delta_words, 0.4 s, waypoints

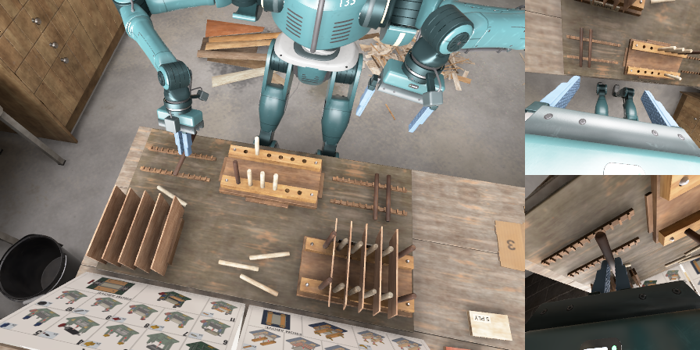R -216 783 462, -2 89 -47, 91 -17 -37, 11. L 270 587 429, -17 98 -14, -95 -13 27, 110. Base. Camera 874, 0 90 44, 100 0 0

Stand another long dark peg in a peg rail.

R right 32 up 24 away 6 tipaway 10 cw 20 tipright 21 close 11 L right 0 B500500500
